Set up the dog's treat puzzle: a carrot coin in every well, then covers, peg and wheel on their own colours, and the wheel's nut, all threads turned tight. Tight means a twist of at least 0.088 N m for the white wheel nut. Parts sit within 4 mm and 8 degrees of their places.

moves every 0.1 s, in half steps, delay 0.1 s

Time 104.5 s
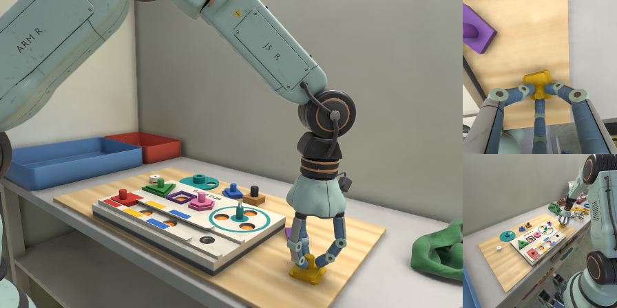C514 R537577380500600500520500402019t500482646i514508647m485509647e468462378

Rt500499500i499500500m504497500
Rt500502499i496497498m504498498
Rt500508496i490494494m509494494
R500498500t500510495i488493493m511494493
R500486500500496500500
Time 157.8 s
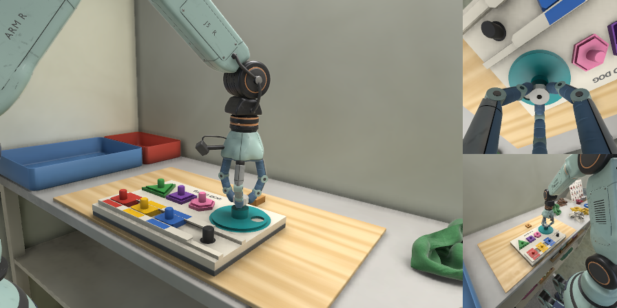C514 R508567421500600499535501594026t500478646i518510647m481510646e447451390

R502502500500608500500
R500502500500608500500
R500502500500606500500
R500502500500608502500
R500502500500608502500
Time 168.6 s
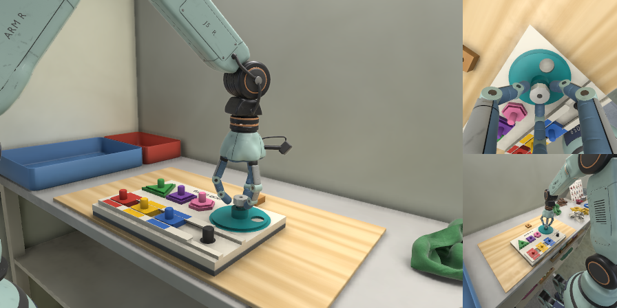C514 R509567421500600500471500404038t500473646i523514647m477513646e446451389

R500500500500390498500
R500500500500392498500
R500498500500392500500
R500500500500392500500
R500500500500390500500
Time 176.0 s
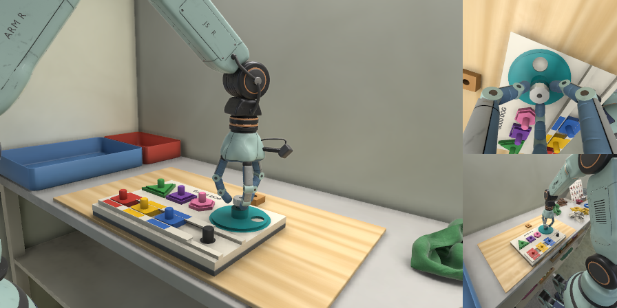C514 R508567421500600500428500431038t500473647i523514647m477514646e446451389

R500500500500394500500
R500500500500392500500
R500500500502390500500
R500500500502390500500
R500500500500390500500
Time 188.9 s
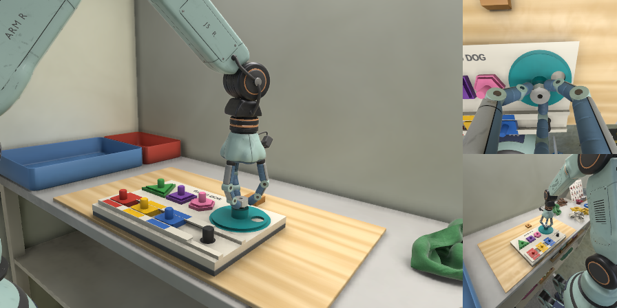C514 R509567421500600500526500403026t500479646i520504646m485516646e447451390

Ri487508497
hold
Rt500505498i492502498m503492498
Rt500502499i497502499m500496499
Rt500499500i501501500m499500500
Rt500497500i502503500m496501500
Rt500495500i503504500m494502500
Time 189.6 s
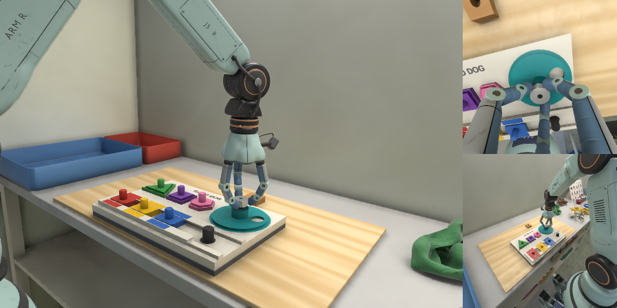C514 R509568421500600500515500401029t500478646i522501646m487518645e447451390

Rt500493500i506508500m491499501
Rt500496500i504511501m493497501
Ri501509501m495496501
Ri498505501m497497501
hold
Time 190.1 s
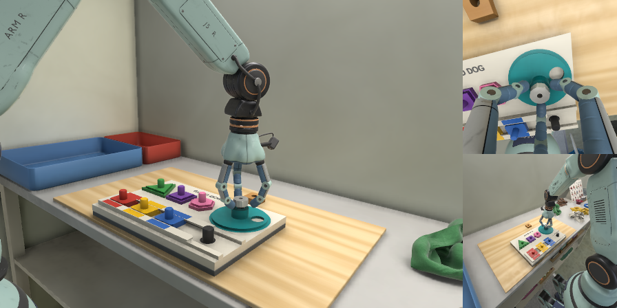C514 R508567421500600500515500401041t500472646i526513646m477516646e446451389

hold
R500486500t500490500i508505500m491504500
R500468500
R500450500
R500434500
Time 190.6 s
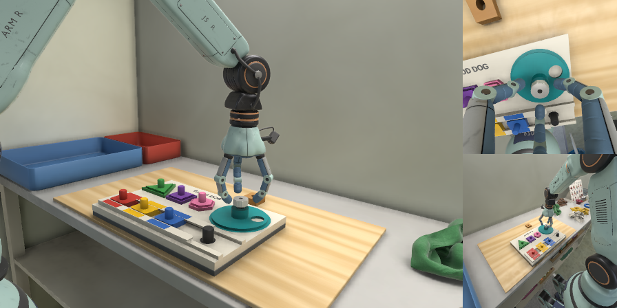C514 R509563421500600500515500401056t500463646i531517647m469518647e445450389

R500424500
R500420500
R498428500
R500440500
R500456500
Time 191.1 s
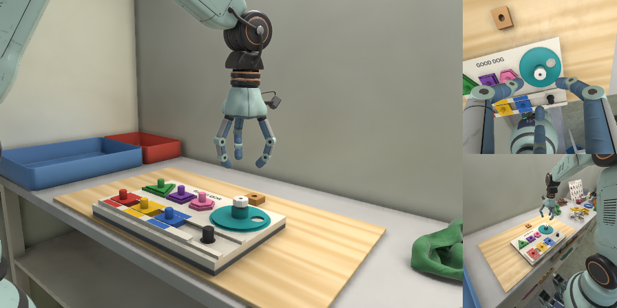C514 R508543421500600500515500401060t500462646i533519647m467519647e437445384

R500470500
R500484500
hold
hold
hold
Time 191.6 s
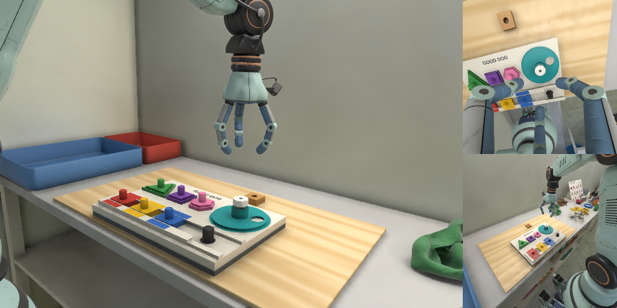C514 R508537421500600500515500401060t500462646i533519647m467519647e435444383

hold
hold
hold
hold
hold
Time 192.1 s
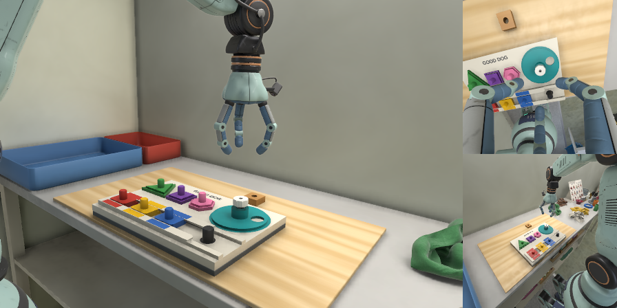C514 R508538421500600500515500401060t500462646i533519647m467519647e435444383

done
